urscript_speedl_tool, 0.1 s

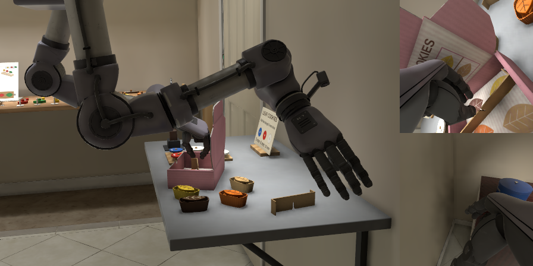R 253 257 799, 50 86 2, 6 -2 -100, 96, tips 15 -12 123, 26 105 124, 5 106 125, -16 106 122, -40 102 103. L -18 381 1429, 4 92 38, -100 2 5, 13, tips 15 -33 125, 22 -61 126, 5 -61 126, -11 -40 66, -27 -38 59. Base. Camera 1247, -1 21 98, 100 3 0

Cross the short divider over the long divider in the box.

speedl(in_tool([0.000, 0.000, 0.000, 0.00, 0.00, 0.00]), a=5) # right
rq_move(0) # right
set_thumb([0.000, 0.000, 0.000]) # right
set_index([0.000, 0.000, 0.000]) # right
set_middle([0.000, 0.000, 0.000]) # right
set_ring([0.000, 0.000, 0.000]) # right
set_little([0.000, 0.000, 0.000]) # right
speedl(in_tool([-0.019, 0.000, -0.041, 0.00, 0.00, 0.00]), a=5) # left
rq_move(222) # left
set_thumb([0.000, 0.000, 0.000]) # left
set_index([0.000, 0.000, 0.000]) # left
set_middle([0.000, 0.000, 0.000]) # left
set_ring([0.000, 0.000, 0.000]) # left
set_little([0.000, 0.000, 0.000]) # left
set_base([0.000, 0.000, 0.00])
